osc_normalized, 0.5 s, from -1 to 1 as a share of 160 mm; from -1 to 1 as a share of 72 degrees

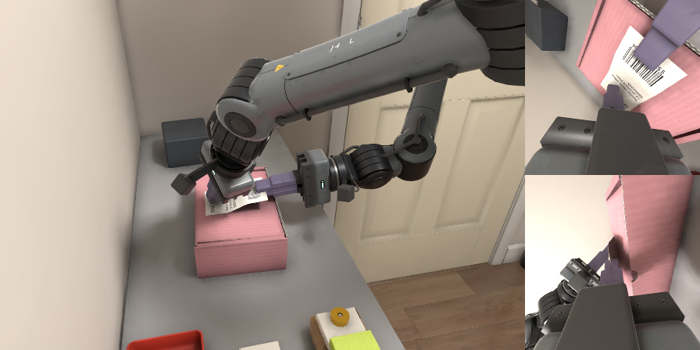R 451 -126 93, 99 -6 -14, -14 1 -99, 0. L 537 -134 88, 17 -53 -83, -30 78 -55, 0. Camera 581 469 497, -18 -83 -52, -98 21 0

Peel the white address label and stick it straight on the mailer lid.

[-0.003, 0.001, 0.000, 0.000, 0.000, 0.000, 0.61, -0.001, 0.003, -0.052, 0.000, 0.000, 0.000, 1.00]
